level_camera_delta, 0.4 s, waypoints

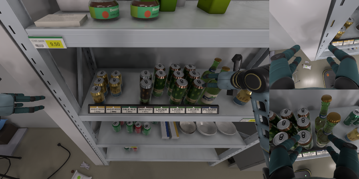R 358 349 392, 9 70 71, 99 1 -13, 71, tips 19 -44 131, 19 43 131, -19 43 131, -19 -43 131. L -399 351 284, 11 71 70, 99 -1 -14, 72, tips 19 44 131, 19 -44 131, -19 -44 131, -19 45 131. Base. Head 0 45. Camera 557, 0 71 71, 100 0 0

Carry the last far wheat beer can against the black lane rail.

R667500490499480500501t500500500i500501500m500501500r500500500 L500500500500500500499i500500500m500500500r500500500 B500500500 E500500
